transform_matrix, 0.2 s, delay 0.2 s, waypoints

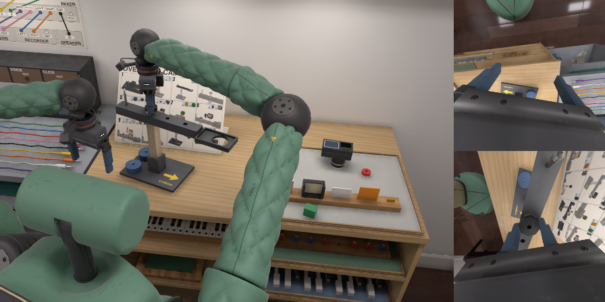R 674 296 271, -1 0 -100, 86 50 0, 38. L 393 301 237, 0 0 -100, 0 100 0, 110. Base. Camera -276 -446 966, 72 36 -59, 45 -89 2
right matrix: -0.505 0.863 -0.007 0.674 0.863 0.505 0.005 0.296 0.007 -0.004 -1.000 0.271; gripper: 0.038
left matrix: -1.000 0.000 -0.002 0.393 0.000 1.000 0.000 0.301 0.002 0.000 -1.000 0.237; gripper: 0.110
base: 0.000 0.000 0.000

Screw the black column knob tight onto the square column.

right matrix: 0.329 0.944 -0.004 0.675 0.944 -0.329 -0.005 0.296 -0.006 -0.002 -1.000 0.271; gripper: 0.029
left matrix: -1.000 0.000 -0.001 0.393 0.000 1.000 0.000 0.300 0.001 0.000 -1.000 0.237
base: 0.000 0.001 0.000
